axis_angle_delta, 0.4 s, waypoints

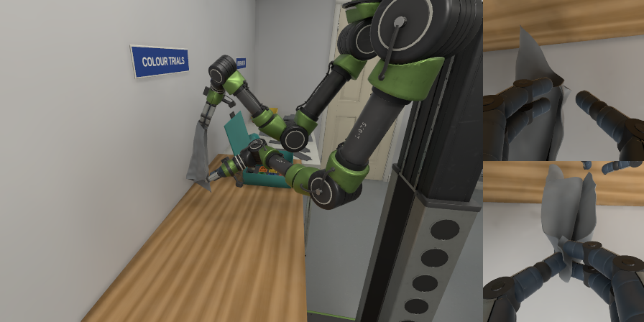R 624 -201 1253, 41 1 -91, -11 99 -4, 0, tips 0 -5 141, 12 8 144, -12 7 144. L 588 -132 1042, 76 -31 -58, 38 93 0, 24, tips 0 21 146, 12 -20 147, -12 -20 147. Base. Camera 283 736 1494, 19 -90 -38, -98 -20 0

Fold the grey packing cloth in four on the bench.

right position: 0.0 0.0 0.0; thumb: 0.0 1.2 -0.6; index: 0.0 -1.0 -0.4; middle: 0.0 -0.9 -0.5
left position: 3.0 -1.2 0.4; gripper: 2.4; thumb: 0.0 0.0 0.0; index: 0.0 -0.1 0.1; middle: 0.0 0.0 0.0
base: 0.0 0.0 0.0
